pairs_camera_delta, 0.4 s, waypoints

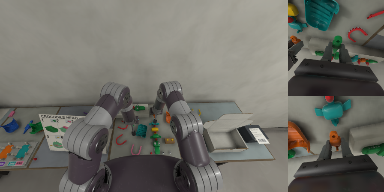R 95 151 972, -1 35 94, -100 1 -1, 32. L -86 194 866, -1 27 96, -100 3 -2, 25. Base. Head -2 49. Camera 892, 0 -65 -76

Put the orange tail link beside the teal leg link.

R: position x=-8 y=+16 z=+0 rotation rx=+0.4 ry=-0.7 rz=-0.1 grip=-32 | L: position x=+0 y=+0 z=+0 grip=-25 | base forward=+0 left=+0 turn_left=+0.0
